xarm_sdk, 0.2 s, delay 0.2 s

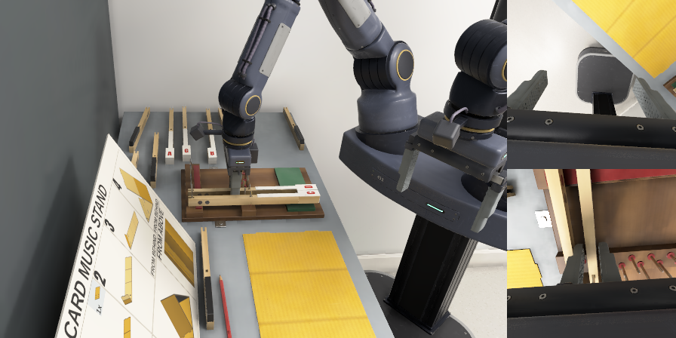R 431 -294 831, 0 0 -100, -57 -82 -1, 18. L 428 145 1057, 0 0 -100, 0 -100 0, 110. Base. Camera 1021 337 1444, -60 -59 -54, -73 68 7
right.set_servo_cartesian([430.6, -294.1, 831.0, -179.7, -0.1, -34.9])
right.set_gripper_position(139)
left.set_servo_cartesian([427.9, 145.2, 1057.1, 179.9, 0.0, 0.0])
left.set_gripper_position(850)
base.move(0.0, 0.0, 0.0)

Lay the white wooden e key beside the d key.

right.set_servo_cartesian([431.3, -296.5, 869.3, -179.7, -0.1, -37.4])
right.set_gripper_position(247)
left.set_servo_cartesian([427.5, 145.4, 1057.3, 179.9, 0.0, 0.0])
